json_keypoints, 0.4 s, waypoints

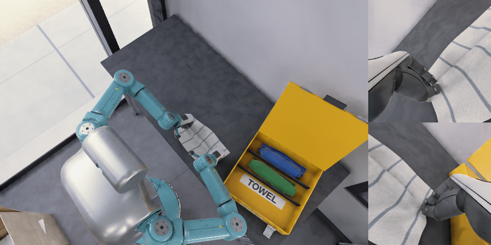R 490 -114 32, 0 0 -100, 100 2 0, 0, tips 13 43 124, 22 46 124, 3 46 124. L 492 120 32, 0 0 -100, -100 4 0, 0, tips 17 -36 124, 21 -51 126, 4 -49 125. Base. Camera 191 -317 1339, 21 33 -92, 78 -62 -4
{"right": {"points": [490.6, -113.9, 152.2, 480.5, -114.6, 32.2, 500.4, -114.2, 32.2], "thumb": [12.8, 43.3, 123.9], "index": [21.5, 46.3, 124.3], "middle": [2.7, 46.1, 123.6]}, "left": {"points": [491.8, 120.0, 152.0, 481.7, 120.7, 32.0, 501.7, 120.0, 32.0], "thumb": [16.9, -36.3, 123.8], "index": [20.9, -51.3, 125.7], "middle": [4.3, -49.4, 125.2]}, "base": [0.0, 0.0, 0.000]}

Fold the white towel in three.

{"right": {"points": [489.2, -112.9, 172.9, 479.0, -113.6, 53.0, 499.0, -113.2, 52.9], "thumb": [18.6, 72.8, 109.6], "index": [18.1, 28.0, 114.5], "middle": [5.4, 38.6, 119.9]}, "left": {"points": [490.4, 120.1, 173.8, 480.2, 120.6, 53.8, 500.1, 119.8, 53.7], "thumb": [18.7, -65.4, 110.7], "index": [19.0, -30.4, 115.6], "middle": [5.4, -38.4, 119.2]}, "base": [0.0, -0.2, 0.000]}
